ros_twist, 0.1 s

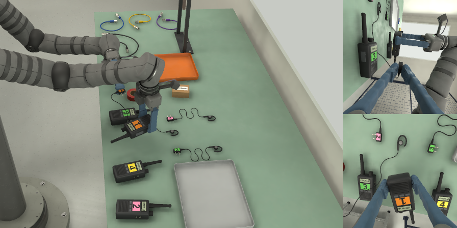R 613 -273 890, 1 9 -100, 29 -95 -8, 54. L 539 -109 916, 5 -99 -11, -7 -11 99, 8. Camera 403 -1320 1911, 20 71 -68, 97 -22 6

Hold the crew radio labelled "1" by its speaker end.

right_twist: {linear: {x: 0.006, y: -0.008, z: 0.012}, angular: {x: 0.00, y: 0.00, z: 0.00}}
right_gripper: {position: 0.044}
left_twist: {linear: {x: 0.019, y: -0.170, z: -0.029}, angular: {x: -0.02, y: 0.02, z: -0.12}}
left_gripper: {position: 0.000}
